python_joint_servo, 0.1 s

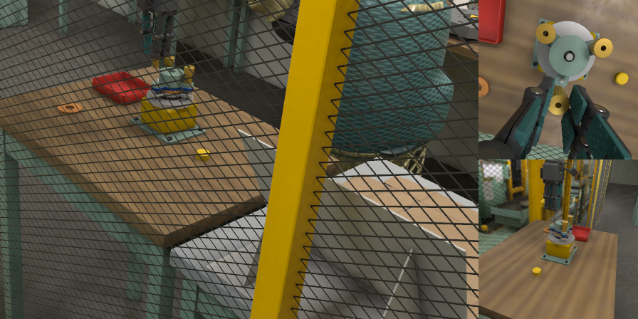R joints 136 36 58 97 -55 -85 -122, 728 -158 213, 0 0 -100, 15 99 0, 21. Torso joints 431. Camera 1785 897 726, -71 -53 -46, -64 76 12
arm.servo_j([2.368, 0.629, 1.019, 1.691, -0.959, -1.488, -2.138])
arm.gripper.move(0.021)
torso.move(0.431)

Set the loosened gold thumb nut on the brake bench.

arm.servo_j([2.409, 0.595, 0.940, 1.608, -0.912, -1.486, -1.785])
arm.gripper.move(0.000)
torso.move(0.430)
